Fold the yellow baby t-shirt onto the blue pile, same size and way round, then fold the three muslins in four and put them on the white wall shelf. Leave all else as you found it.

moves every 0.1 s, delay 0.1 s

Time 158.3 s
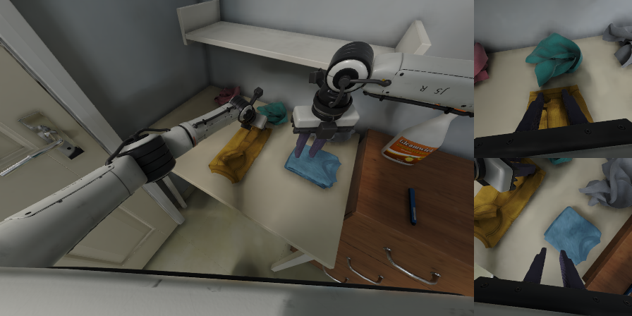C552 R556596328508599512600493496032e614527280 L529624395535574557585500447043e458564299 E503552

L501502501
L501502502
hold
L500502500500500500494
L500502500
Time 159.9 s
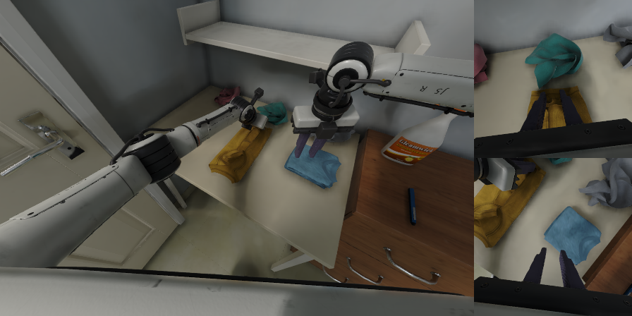C552 R556596328508599512600493496032e614527280 L530625397535574557585501447032e461563299 E503552

hold
hold
hold
L500504500499500500495
hold
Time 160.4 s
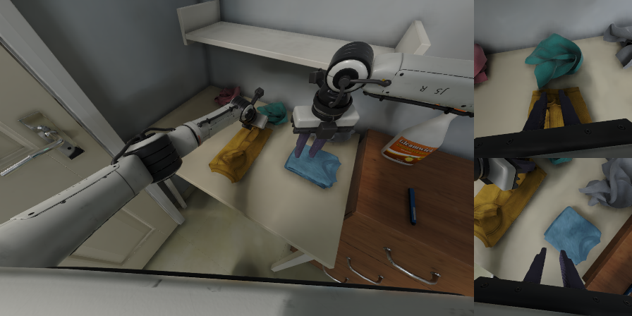C552 R556596328508599512600493496032e614527280 L530625397535574557585501447023e462563299 E503552

hold
hold
L500505499499500500495
hold
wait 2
L500505499499500500495
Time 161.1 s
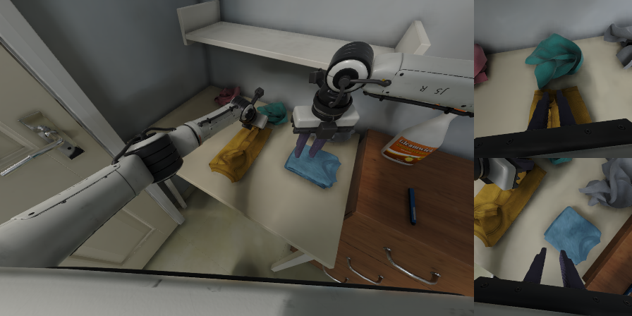C552 R556596328508599512600493496032e614527280 L530625397535574557585501447018e462563299 E503552

hold
hold
hold
L500505499499500500495
hold
hold
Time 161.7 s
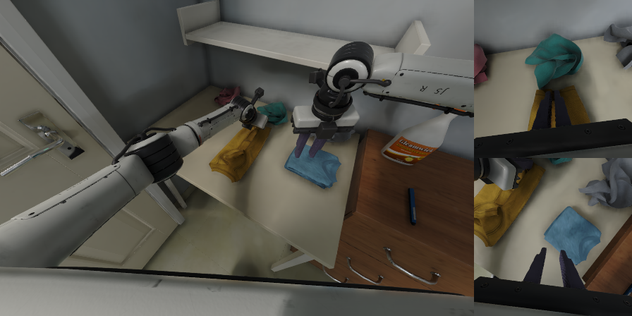C552 R556596328508599512600493496032e614527280 L530625397535574557585501447008e463563299 E503552

hold
L500505499499500500495
hold
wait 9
L499498499500500500500
L497494497
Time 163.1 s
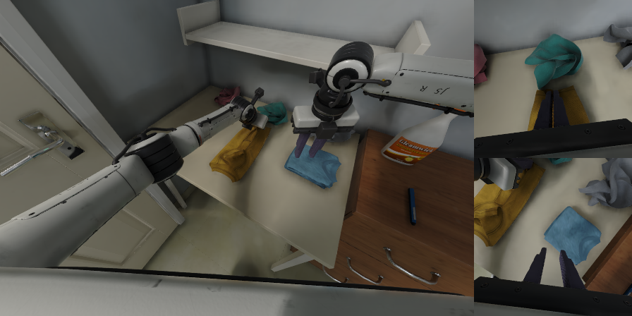C552 R556596328508599512600493496032e614527280 L530625397536574557585501447004e463563299 E503552

L496491496500500499500
L497489495
L497488495
L496488494501500499500
L496489493
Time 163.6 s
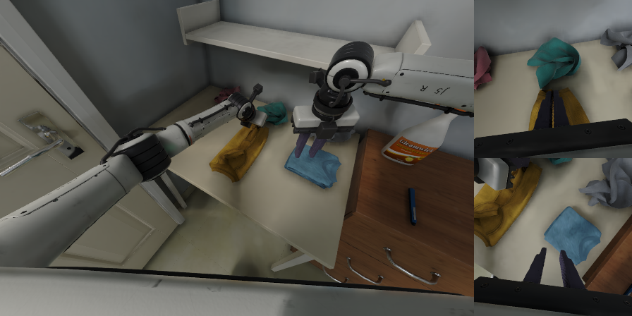C552 R556596328508599512600493496032e614527280 L529620395536573557585500447004e454564300 E503552

L495490493
L495489492
L494488491501500499500
L493489489
L493489487501500499500
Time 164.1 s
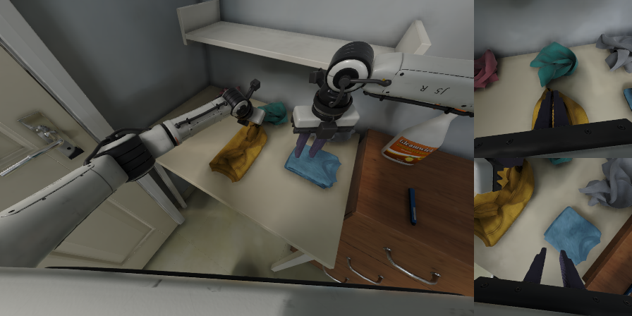C552 R556596328508599512600493496032e614527280 L526613390537572559585500447004e445565300 E503552

L493489486
L491490486
L490491485501500500500
L490492484e480499498
L490493484
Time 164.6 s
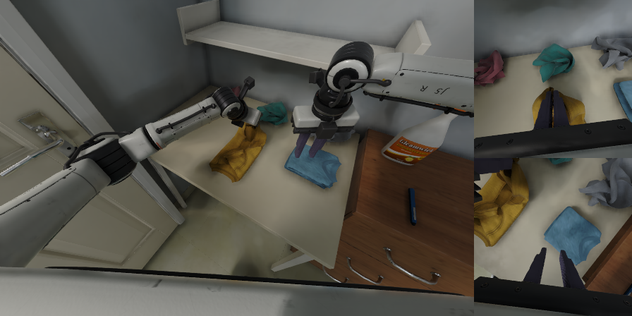C552 R556597328508599512600493496032e614527280 L521607382538570560585500447004e434567299 E503552

L490493483499500500500
L489495482498500501500
L488496481
L488496481
L488497481498500501500
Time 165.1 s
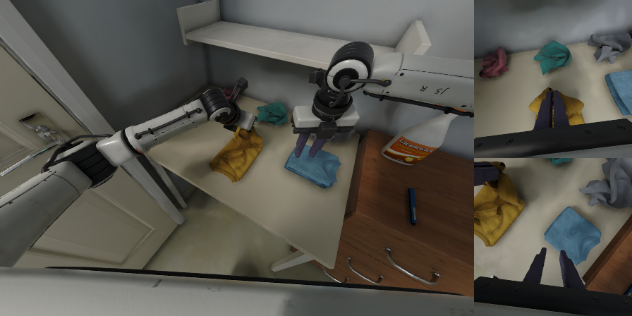C552 R556597328508599512600493496032e614527280 L515604372538571559585500447004e424567297 E503552

L488499481
L489501482498500501500
L489503482497500502500
L488504481496500502500
L489505481496500502500
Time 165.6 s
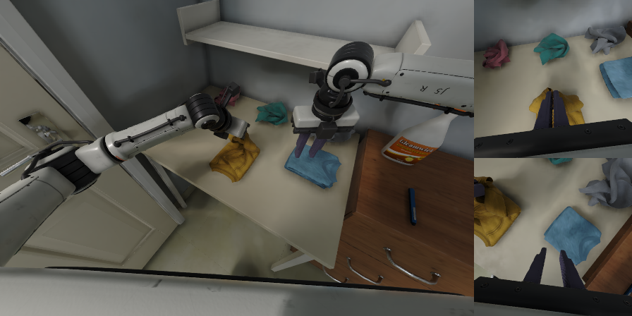C552 R556597328508599512600493496032e614527280 L508603362536574557585500447004e416568294 E503552

L490506483497500502500
L490507484497500502500
L491507485497500502500
L492508486497500502500
L493508488496500502500
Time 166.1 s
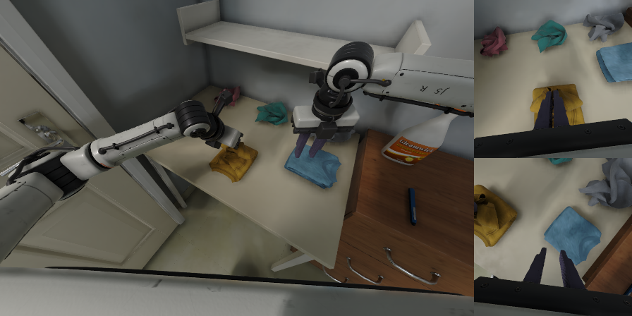C552 R556597328508599512600493496032e614527280 L502607352533578553585500447004e411569291 E503552

L493508489496500503500e496497500
L493509489496500503500
L494510490496500502500
L495511491497500502500
L495512491497500502500
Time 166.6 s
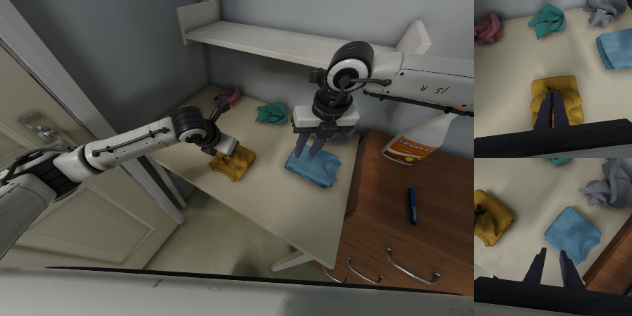C552 R556596328508599512600493496032e614527280 L499611346530583547585500447004e408569290 E503552

L495512492497500502500
L496511493497500502500
L496510493497500502500
L498507496
hold
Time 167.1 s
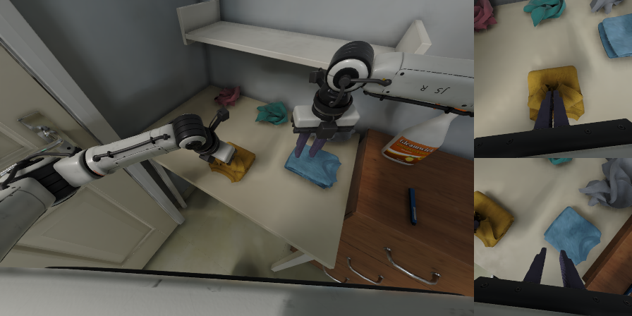C552 R556596328508599512600493496032e614527280 L496617341527587542584500446004e408570289 E503552

hold
hold
L502495502
L503490505
L504488507501499500500
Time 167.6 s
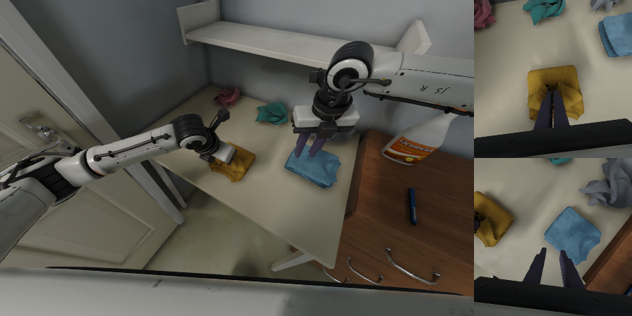C552 R556596328508599512600493496032e614527280 L497617342527587542584500446004e408570289 E503552

L505488508
L505488508501500499500
L505488509501500499500
L506488510501500499500
L507488511502500499500
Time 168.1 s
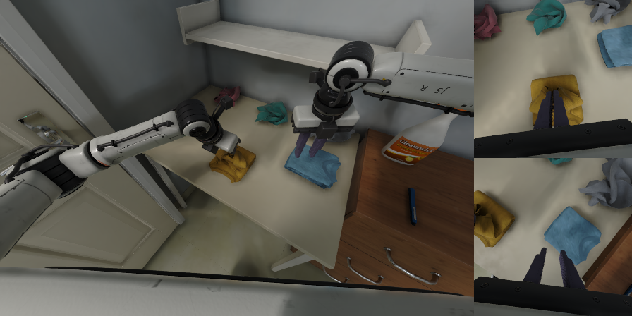C552 R556596328508599512600493496032e614527280 L499610346527586543585500447004e411568292 E503552

L507489512
L508489514502499499500
L510489518502499499500
L513490520502500499500
L514490522503500499500
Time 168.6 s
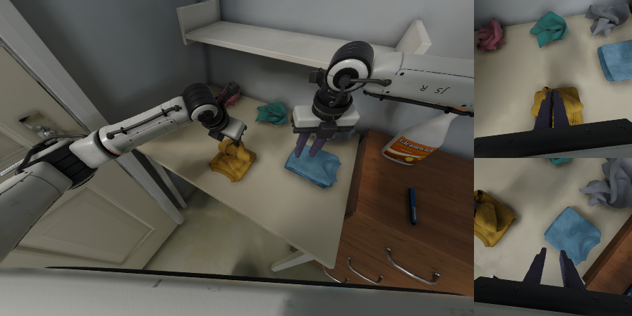C552 R556596328508599512600493496032e614527280 L504604355529584546585500447004e416565296 E503552

L513491523503500498500e514492508
L511493519502500498500
L508494514502500499500
L503499505
L497505496
